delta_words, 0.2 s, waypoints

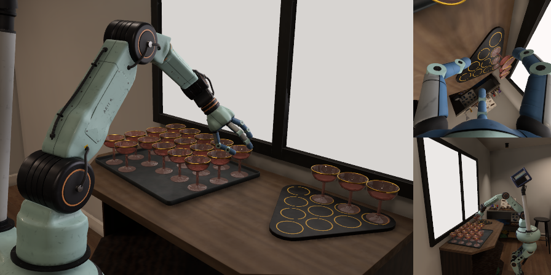R 119 404 1309, 62 78 -5, 78 -62 -8, 95, tips 0 -32 147, 58 34 147, -58 33 147. Base. Camera 581, 0 28 96, 100 -2 0

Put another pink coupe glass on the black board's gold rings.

R left 50 up 6 away 13 cw 1 tipleft 1 open 1t500500500i500500500m500500500 B500500500
